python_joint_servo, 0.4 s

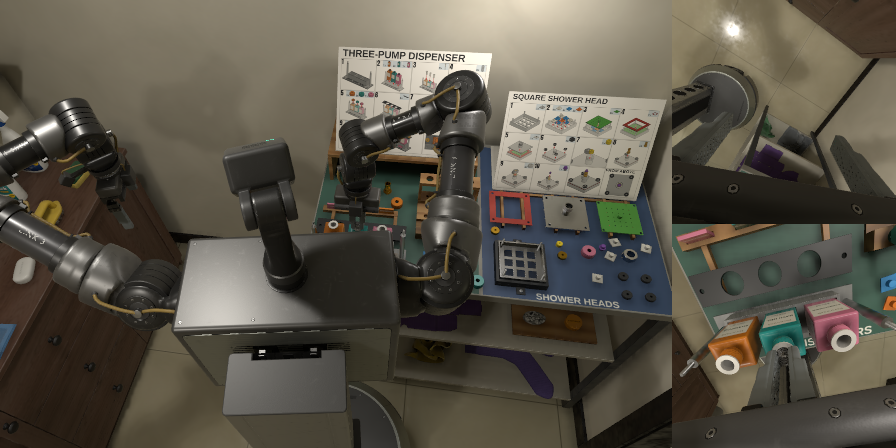R joints 108 17 -114 122 -63 9 22, 410 -122 1005, -8 2 -100, -17 -99 -1, 12. L joints 149 60 -132 128 -84 27 -113, 380 420 1166, 0 0 -100, 99 16 0, 110. Torso joints 799. Base. Camera -353 -112 2057, 59 4 -81, -1 -100 -6
right.servo_j([1.877, 0.303, -1.990, 2.126, -1.107, 0.157, 0.384])
right.gripper.move(0.012)
left.servo_j([2.600, 1.051, -2.305, 2.226, -1.464, 0.480, -1.965])
left.gripper.move(0.110)
torso.move(0.799)
base.move(0.000, 0.000, 0.000)

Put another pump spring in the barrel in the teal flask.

right.servo_j([1.874, 0.302, -1.991, 2.126, -1.107, 0.154, 0.383])
right.gripper.move(0.022)
